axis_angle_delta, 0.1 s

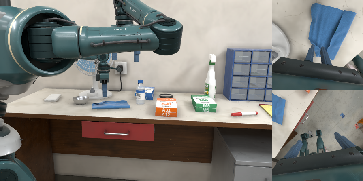R 380 -172 394, 0 0 -100, 0 -100 0, 110. L 552 171 166, 0 -1 -100, -61 -79 0, 22. Base. Camera -247 -827 469, 71 67 -22, 69 -72 1

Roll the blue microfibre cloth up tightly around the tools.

right position: 0.0 0.0 0.0
left position: 0.0 0.0 -0.1; rotation: 0.14 0.20 0.97 2.1
base: 0.0 0.0 0.0
